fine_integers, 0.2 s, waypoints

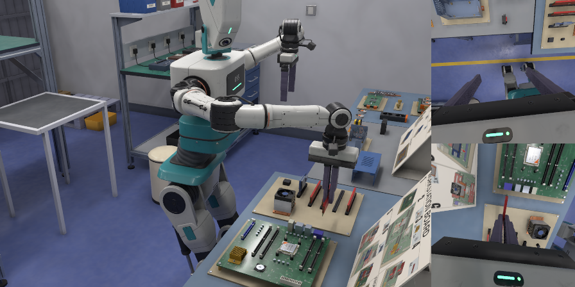R 548 -337 103, -1 0 -100, -100 9 1, 5. L 308 163 258, 0 0 -100, 0 -100 0, 128. Base. Camera 643 -1477 756, -34 85 -40, 93 36 -2
54760,-33710,10251,21218,-23123,-66,476,30767,16283,25848,31403,4,-3,12800,0,0,0

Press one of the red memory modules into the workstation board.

54065,-39130,10651,21175,-23105,-23,0,30785,16268,25851,31414,3,0,12800,0,1,2
